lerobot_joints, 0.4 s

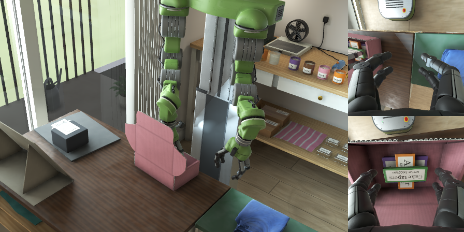R joints -37 -1 67 40 49 -133 1, 455 89 954, 0 0 -100, 8 100 0, 122, tips 18 -69 147, 18 69 147, -18 69 147, -18 -69 147. L joints 34 -23 96 35 82 -158 -50, 419 362 1012, 0 -26 -97, -1 97 -26, 60, tips 18 38 146, 18 -38 147, -18 -37 147, -18 37 146. Torso joints 776. Base. Camera 1545 926 1968, -69 -51 -51, -62 78 5
{"right_j1.pos": -37.3, "right_j2.pos": -1.1, "right_j3.pos": 67.1, "right_j4.pos": 39.6, "right_j5.pos": 49.3, "right_j6.pos": -133.2, "right_j7.pos": 1.0, "right_grip.pos": 96, "right_thumb_x.pos": 18.2, "right_thumb_y.pos": -68.6, "right_thumb_z.pos": 146.7, "right_index_x.pos": 18.4, "right_index_y.pos": 68.9, "right_index_z.pos": 146.9, "right_middle_x.pos": -18.4, "right_middle_y.pos": 69.4, "right_middle_z.pos": 147.1, "right_ring_x.pos": -18.4, "right_ring_y.pos": -68.6, "right_ring_z.pos": 146.7, "left_j1.pos": 34.0, "left_j2.pos": -22.9, "left_j3.pos": 96.1, "left_j4.pos": 35.3, "left_j5.pos": 82.1, "left_j6.pos": -157.5, "left_j7.pos": -50.1, "left_grip.pos": 47, "left_thumb_x.pos": 18.1, "left_thumb_y.pos": 38.1, "left_thumb_z.pos": 146.3, "left_index_x.pos": 18.4, "left_index_y.pos": -37.8, "left_index_z.pos": 146.7, "left_middle_x.pos": -18.4, "left_middle_y.pos": -37.4, "left_middle_z.pos": 146.8, "left_ring_x.pos": -18.4, "left_ring_y.pos": 37.4, "left_ring_z.pos": 146.5, "t1.pos": 776.5, "forward.pos": 0.0, "left.pos": 0.0, "turn_left.pos": 0.0}

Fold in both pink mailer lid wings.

{"right_j1.pos": -38.0, "right_j2.pos": -2.5, "right_j3.pos": 75.6, "right_j4.pos": 36.2, "right_j5.pos": 54.4, "right_j6.pos": -140.3, "right_j7.pos": 6.8, "right_grip.pos": 97, "right_thumb_x.pos": 18.2, "right_thumb_y.pos": -68.6, "right_thumb_z.pos": 146.7, "right_index_x.pos": 18.4, "right_index_y.pos": 68.0, "right_index_z.pos": 147.0, "right_middle_x.pos": -18.4, "right_middle_y.pos": 69.3, "right_middle_z.pos": 147.2, "right_ring_x.pos": -18.4, "right_ring_y.pos": -69.6, "right_ring_z.pos": 146.7, "left_j1.pos": 34.0, "left_j2.pos": -22.8, "left_j3.pos": 96.1, "left_j4.pos": 35.2, "left_j5.pos": 82.0, "left_j6.pos": -157.5, "left_j7.pos": -50.1, "left_grip.pos": 48, "left_thumb_x.pos": 18.1, "left_thumb_y.pos": 38.2, "left_thumb_z.pos": 146.3, "left_index_x.pos": 18.4, "left_index_y.pos": -38.1, "left_index_z.pos": 146.7, "left_middle_x.pos": -18.4, "left_middle_y.pos": -37.7, "left_middle_z.pos": 146.9, "left_ring_x.pos": -18.4, "left_ring_y.pos": 38.1, "left_ring_z.pos": 146.5, "t1.pos": 776.5, "forward.pos": -0.1, "left.pos": 0.1, "turn_left.pos": 0.0}
